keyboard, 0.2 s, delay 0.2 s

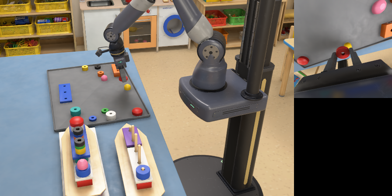R -110 783 1508, 17 98 5, -20 -1 98, 40. Base. Camera 865, 0 51 86, 100 0 0

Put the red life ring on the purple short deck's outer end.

> d9 r12 s57 x11
